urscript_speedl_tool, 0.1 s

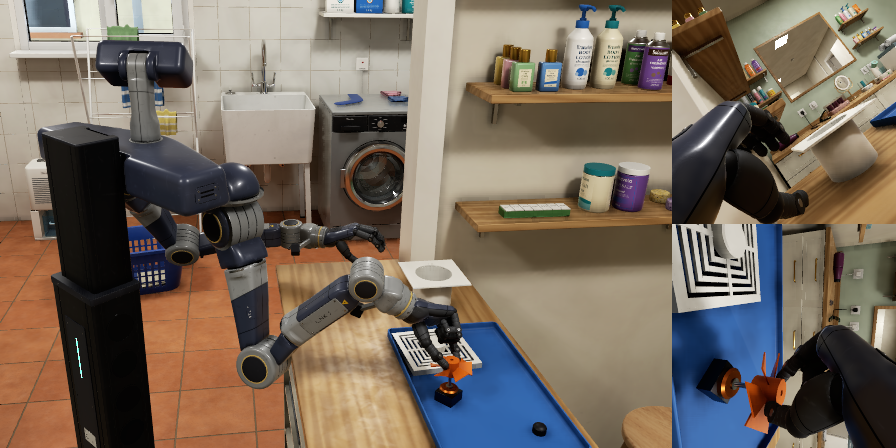R 240 715 1109, 46 74 -48, 73 -1 69, 13, tips 16 26 125, 16 64 126, 6 45 62, -10 43 56, -22 42 51. L 110 721 1605, 78 58 -23, -55 82 16, 54, tips 15 -13 124, 21 -81 125, 4 -81 125, -12 -82 122, -27 -84 109. Base. Camera 815, 1 37 93, 100 -2 0

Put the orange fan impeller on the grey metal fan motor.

speedl(in_tool([0.049, 0.001, 0.053, 0.00, 0.00, 0.00]), a=5) # right
rq_move(255) # right
set_thumb([0.000, 0.000, 0.000]) # right
set_index([0.000, 0.000, 0.000]) # right
set_middle([0.000, 0.000, 0.000]) # right
set_ring([0.000, 0.000, 0.000]) # right
set_little([0.000, 0.000, 0.000]) # right
speedl(in_tool([0.000, 0.000, 0.000, 0.00, 0.00, 0.00]), a=5) # left
rq_move(111) # left
set_thumb([0.000, 0.000, 0.000]) # left
set_index([0.000, 0.000, 0.000]) # left
set_middle([0.000, 0.000, 0.000]) # left
set_ring([0.000, 0.000, 0.000]) # left
set_little([0.000, 0.000, 0.000]) # left
set_base([0.000, 0.000, 0.00])
